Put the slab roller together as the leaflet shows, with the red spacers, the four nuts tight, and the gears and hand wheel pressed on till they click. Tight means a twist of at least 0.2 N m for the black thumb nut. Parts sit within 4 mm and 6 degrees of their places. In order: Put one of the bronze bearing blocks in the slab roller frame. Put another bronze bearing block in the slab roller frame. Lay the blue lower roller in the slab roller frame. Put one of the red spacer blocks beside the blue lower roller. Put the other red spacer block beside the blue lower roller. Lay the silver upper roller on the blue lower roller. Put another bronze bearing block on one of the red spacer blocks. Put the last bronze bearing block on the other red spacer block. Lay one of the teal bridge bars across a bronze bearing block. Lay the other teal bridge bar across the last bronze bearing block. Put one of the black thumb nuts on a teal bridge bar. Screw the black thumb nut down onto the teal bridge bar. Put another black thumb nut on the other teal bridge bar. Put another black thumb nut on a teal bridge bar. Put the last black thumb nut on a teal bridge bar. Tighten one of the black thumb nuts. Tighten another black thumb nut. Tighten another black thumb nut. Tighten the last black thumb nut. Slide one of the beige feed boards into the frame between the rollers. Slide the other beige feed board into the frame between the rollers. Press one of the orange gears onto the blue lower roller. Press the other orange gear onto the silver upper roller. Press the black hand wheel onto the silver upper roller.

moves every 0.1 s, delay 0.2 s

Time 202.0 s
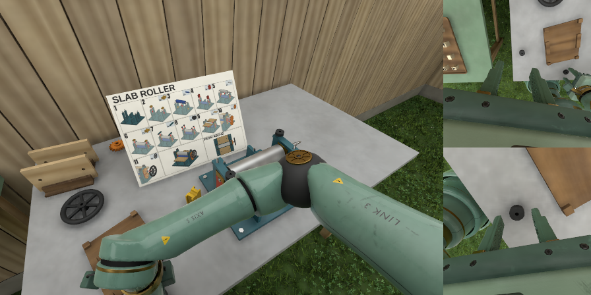C543 R468637274500600499467501594048e534568301 L390569280501600500596499527045e363539218 E494543

hold
hold
R500499500500500500472
hold
hold
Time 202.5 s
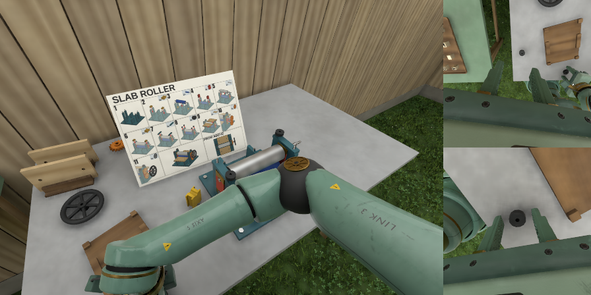C543 R467640274500600499467501594048e534570300 L390569280501600500596499527045e363539218 E494543

hold
hold
hold
hold
hold
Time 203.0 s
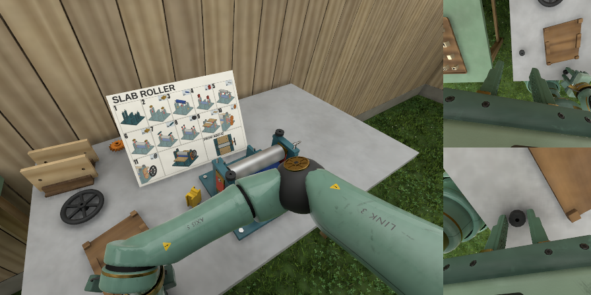C543 R467640274500600499467501594024e534570300 L390569280501600500596499527045e363539218 E494543

hold
R501500500500500500495
R501493500
R501480500
R504466504
R511454510500499500500e513474513
R520450518
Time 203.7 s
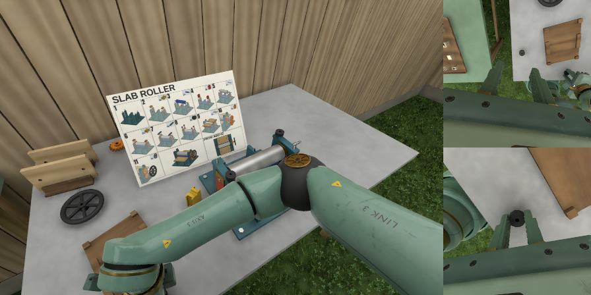C543 R468636274500600500467500594024e534568301 L390569280501600500596499527045e363539218 E494543

R529452525500498500500 L501499500
R535457532500497500500
R539461535
R541466538499498499500
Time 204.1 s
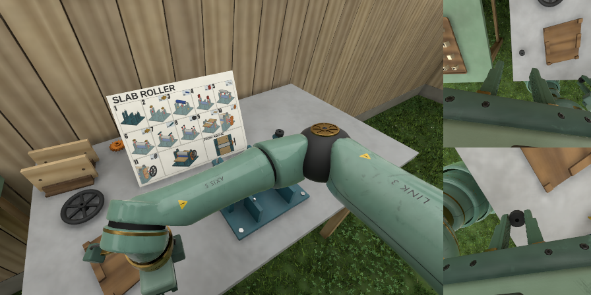C543 R475618281499600500465500594024e543556308 L390569280501600500596499527045e363539218 E494543

R542469539500497499500
R544472540500496499500e549478499
R545475541500497499500
R546478542500497499500
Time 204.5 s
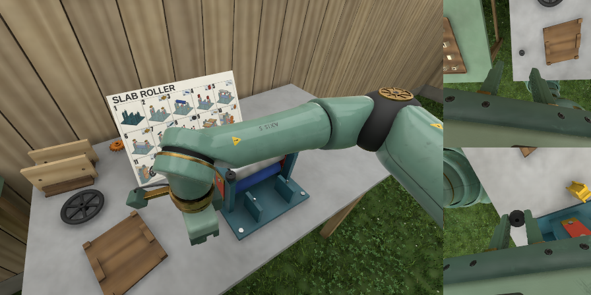C543 R494602299499600500461500592024e568542311 L390569280501600500596499527045e363539218 E494543

R546479543500497500500
R546481543500497500500
R547483543500497500500
R547486544500497499500
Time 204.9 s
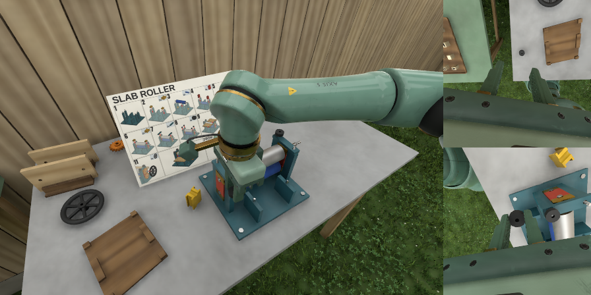C543 R510594314499600500457500590024e583536308 L390569280501600500596499527045e363539218 E494543

R547488544500497499500
R547491544501497499500
R548493544501497500500
R547498544
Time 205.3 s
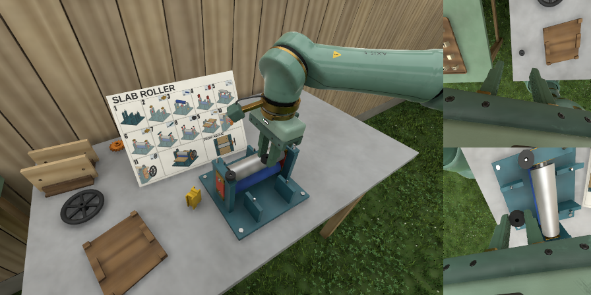C543 R529588332499600499453501588024e595531302 L390569280501600500596499527045e363539218 E494543

R545504542501498499500
R538509535
R526512524501499499500
R515514514
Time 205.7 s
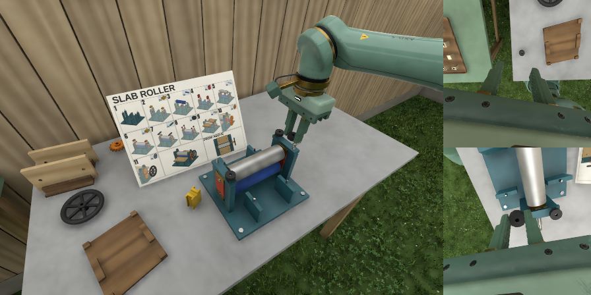C543 R550587352499600499450500586024e600530300 L390569280501600500596499527045e363539218 E494543

R508514508
R505510504
hold
hold
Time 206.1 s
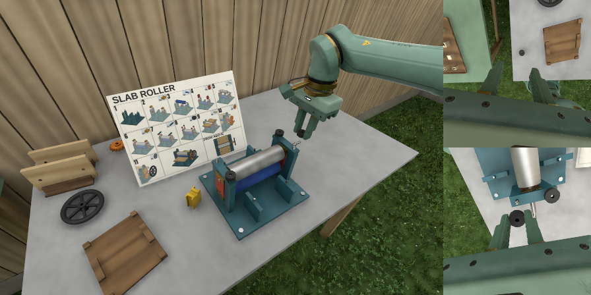C543 R556593358500600499449500586024e600533300 L390569280501600500596499527045e363539218 E494543

hold
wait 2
R496505498
R493510496499500500500
R492513495
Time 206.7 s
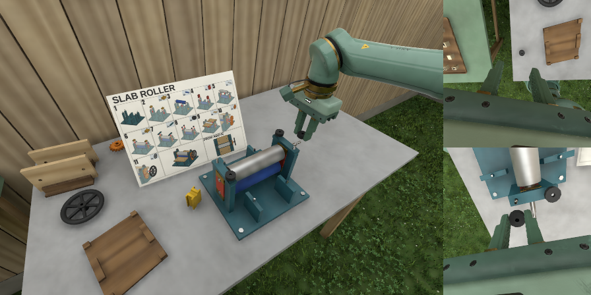C543 R557593358500600500449500586024e600533300 L390569280501600500596499527045e363539218 E494543

R494511496
R496507498
hold
hold
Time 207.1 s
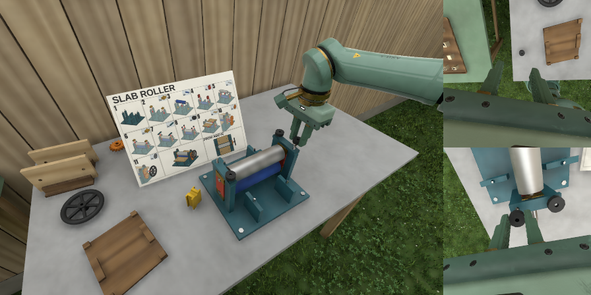C543 R554598356500600499449501586024e599536301 L390569280501600500596499527045e363539218 E494543

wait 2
R501500499
R501502499
R501504499
R501505499
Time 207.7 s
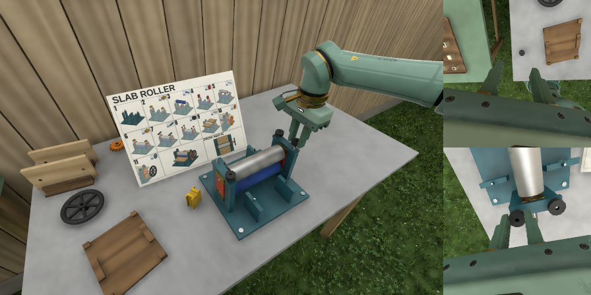C543 R553599356500600499449501586024e599536301 L390569280501600500596499527045e363539218 E494543

R500505499
R500505499
R500505500
R500504499
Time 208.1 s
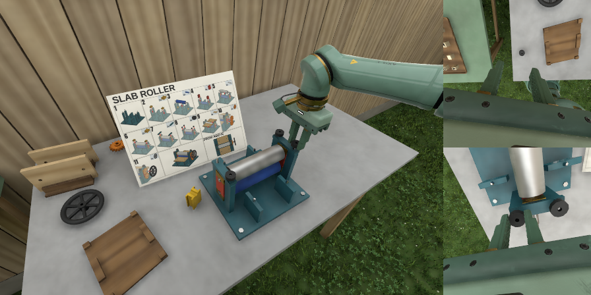C543 R554601356500600499449501586024e600537301 L390569280501600500596499527045e363539218 E494543

R500499499
hold
hold
hold
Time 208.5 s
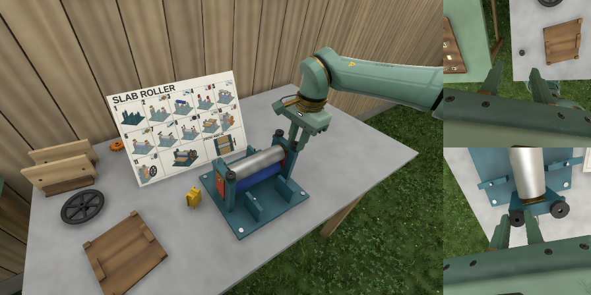C543 R553602356500600499449501586024e599537301 L390569280501600500596499527045e363539218 E494543

hold
hold
R501499499499505500490
R501500499499525500500
R501501499499545499500
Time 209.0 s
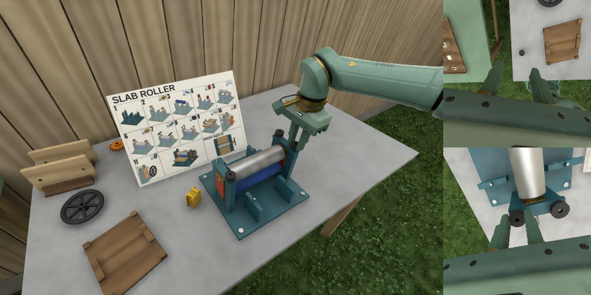C543 R553601356500600499450501586024e599537301 L390569280501600500596499527045e363539218 E494543

R501501499499555499500
R501501499499557500500
R501501499499557500500
R501501499499557500500
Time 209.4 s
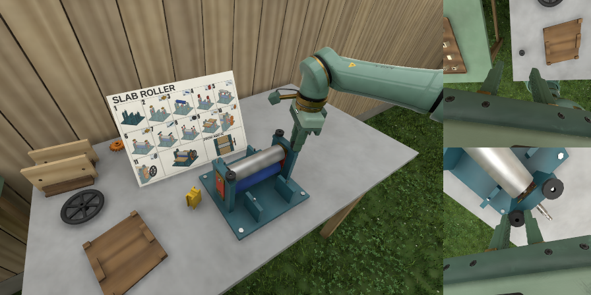C543 R553602356500600499510501599024e600539301 L390569280501600500596499527045e363539218 E494543

R501500499499558500500
R501500498499558500500
R501500498499557500500
R501500498499557501500
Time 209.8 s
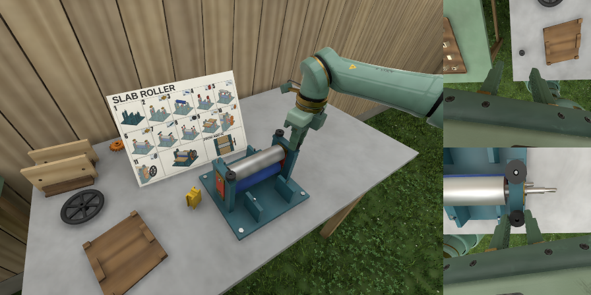C543 R554602356500600500580501560024e600541301 L390569280501600500596499527045e363539218 E494543

R501500498499557501500
R500500498499557501500
R500500498499557501500
R500500498499557501500
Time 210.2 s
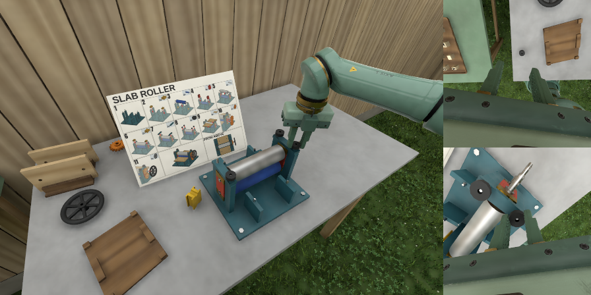C543 R554602356500600500596500472024e600545300 L390569280501600500596499527045e363539218 E494543

R500500498499557501500
R500500498499557501500
R500500498499557501500
R500500498499557501500
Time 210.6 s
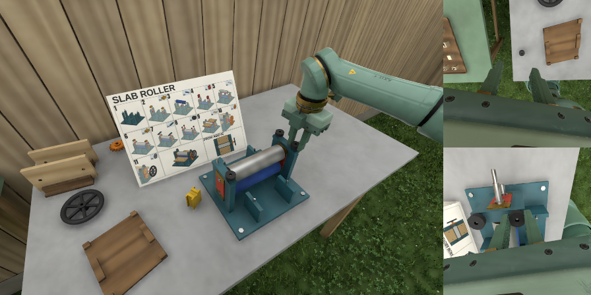C543 R554602356500600500554500416024e600548300 L390569280501600500596499527045e363539218 E494543

R500500498499557501500
R500501499499557500500
R500500499500557500500
R500500499500557500500
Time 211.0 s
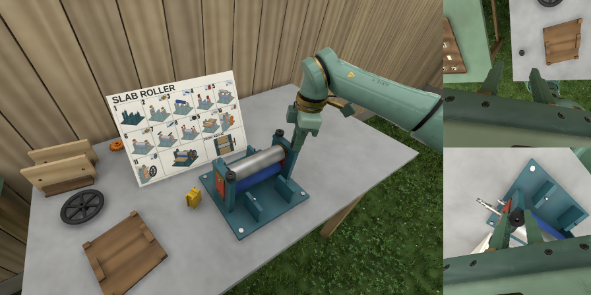C543 R554602356501600500465500406024e599552300 L390569280501600500596499527045e363539218 E494543

R500500499499557500500
R500500499500552500500
R500500499500532500500
hold
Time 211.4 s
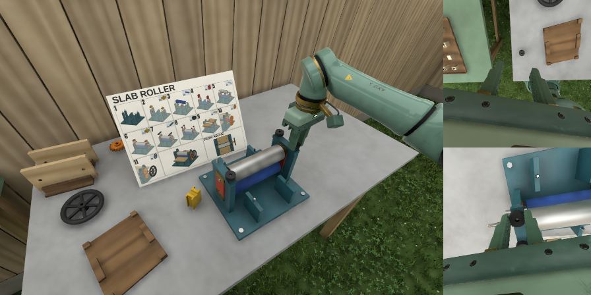C543 R554602356501600499412500452024e598555300 L390569280501600500596499527045e363539218 E494543

hold
R501500499500500500520 L499500501500499500503
L494505509500496500500
R500497499 L490512517500490500500
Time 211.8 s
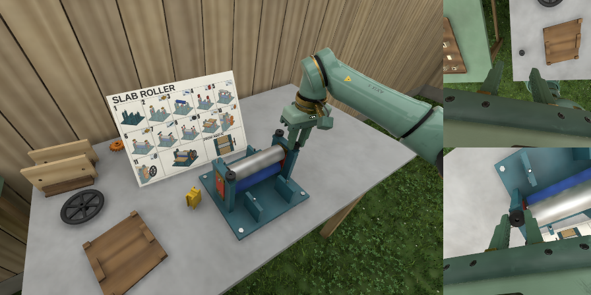C543 R554602356501600499405501469024e598557300 L390569280501600500596499527045e363539218 E494543

R500486500 L491526522500479500500
R501474498500499500500 L496540520500467500500
R511466486500496500500 L507547506500458501500
R522465472500491500500 L518548490500453501500
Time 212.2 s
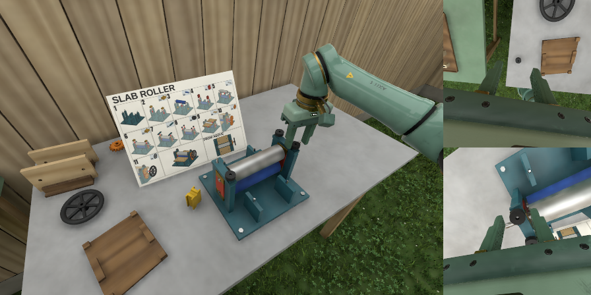C543 R554596356501600500405501469044e598554300 L387579288501600499584499554048e363539222 E494543

R532469460500486500500 L525546480501451500500
R537475454499482500500 L525545476501451500500
R538479452499478500500 L524546474500451500500
R539481452499476500500 L524547474500453500500
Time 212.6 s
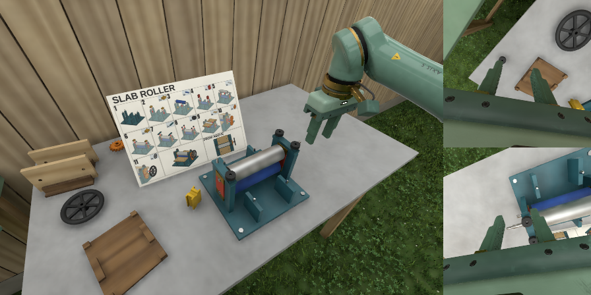C543 R563585344501600500411501455044e609548295 L394597284500600500539500592048e362541220 E494543

R539482451499476500500 L522543475500461500500
R539483451499477500500 L518537478500470499500
R539484451499477500500 L513526484500482499500
R538485452499479500500 L508517490500491500500
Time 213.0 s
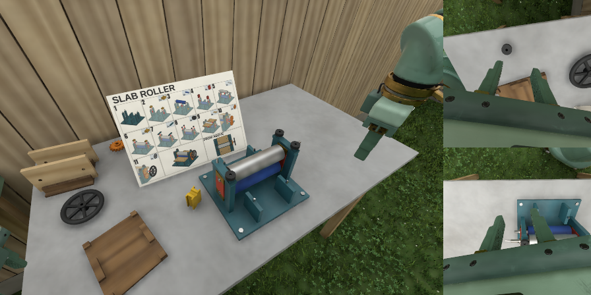C543 R579577325501600501430501429044e626543277 L403616273499600500479500598048e363543217 E494543

R534487456499483500500 L504508495
R529489464499488500500
R521491475499493500500
R513494484499497500500
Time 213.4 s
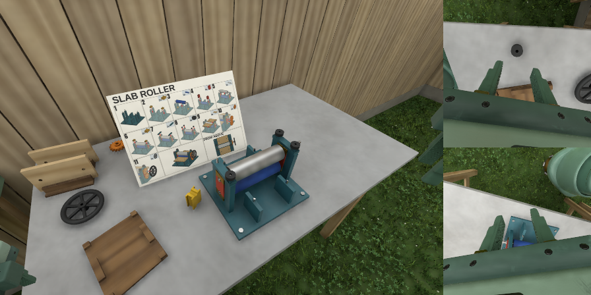C543 R594571306500600501452500412044e636539255 L406622270500600500466500594048e363544218 E494543

R506497492
hold
hold
hold
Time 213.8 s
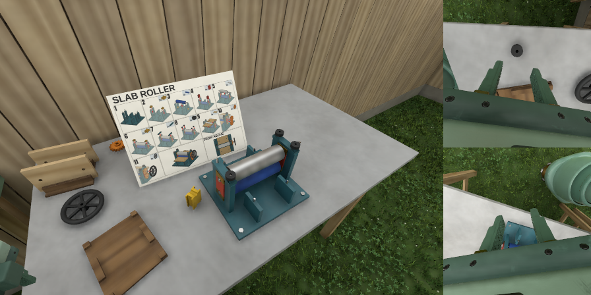C543 R599569300500600500455500411044e638538245 L406622270500600500467500594048e363544217 E494543

hold
hold
hold
R499500500
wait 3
L498512498
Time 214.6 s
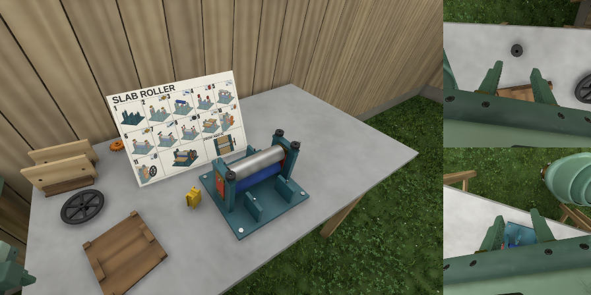C543 R599569301500600500455500411044e638538245 L406622270500600500467500594048e363544217 E494543

L495525496
L495533496501500499500
L496533497
L498529498
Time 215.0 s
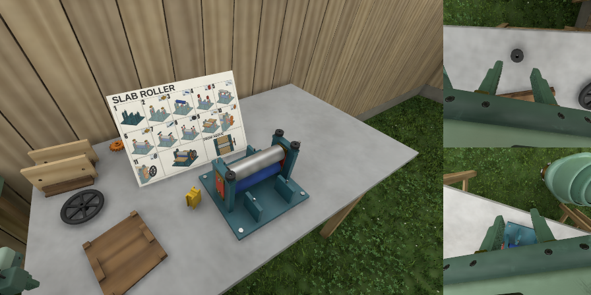C543 R599569301500600500455500411044e638538245 L405631269500600500467500594048e363545219 E494543

L499522499
L500512499
L500504499
hold
